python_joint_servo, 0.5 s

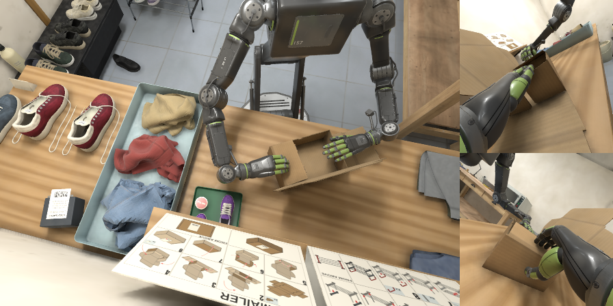R joints 52 32 -56 48 140 -87 -103, 500 -140 86, -11 67 -73, -13 72 68, 60, tips 15 10 124, 21 84 125, 4 85 125, -13 85 122, -27 87 109. L joints 10 29 -13 89 99 -68 -73, 426 127 18, 7 -57 -82, -28 78 -56, 27, tips 48 -106 74, 26 -144 97, 4 -153 102, -18 -145 97, -40 -123 85. Torso joints 433. Base. Camera 802 -332 1078, -34 1 -94, 6 100 -1
right.servo_j([0.915, 0.565, -0.981, 0.844, 2.435, -1.524, -1.792])
right.gripper.move(0.060)
right.move_thumb(0.015, 0.010, 0.124)
right.move_index(0.021, 0.084, 0.125)
right.move_middle(0.004, 0.085, 0.125)
right.move_ring(-0.013, 0.085, 0.122)
right.move_little(-0.027, 0.087, 0.109)
left.servo_j([0.175, 0.506, -0.225, 1.557, 1.730, -1.186, -1.266])
left.gripper.move(0.027)
left.move_thumb(0.048, -0.106, 0.074)
left.move_index(0.026, -0.144, 0.097)
left.move_middle(0.004, -0.153, 0.102)
left.move_ring(-0.018, -0.145, 0.097)
left.move_little(-0.040, -0.123, 0.085)
torso.move(0.433)
base.move(0.000, 0.000, 0.000)

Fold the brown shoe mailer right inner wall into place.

right.servo_j([0.949, 0.578, -1.032, 0.938, 2.334, -1.440, -1.721])
right.gripper.move(0.052)
right.move_thumb(0.015, 0.019, 0.124)
right.move_index(0.021, 0.085, 0.126)
right.move_ring(-0.013, 0.078, 0.122)
right.move_little(-0.027, 0.077, 0.110)
left.servo_j([0.177, 0.516, -0.234, 1.584, 1.711, -1.187, -1.215])
left.gripper.move(0.030)
left.move_thumb(0.052, -0.103, 0.077)
left.move_index(0.027, -0.143, 0.097)
left.move_little(-0.042, -0.119, 0.089)
